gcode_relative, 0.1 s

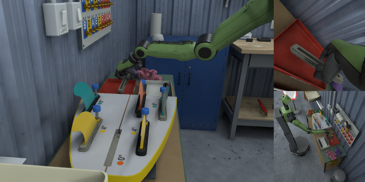R 633 -496 76, -8 -41 -91, 98 -18 0, 6, tips 19 32 106, 19 61 108, 6 45 63, -10 44 56. Base. Camera 508 710 485, 5 -93 -36, -100 -6 1

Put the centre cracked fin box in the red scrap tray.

G91 G1 X0.0 Y0.0 Z0.0 A0.0 B0.0 C0.0 S0.0
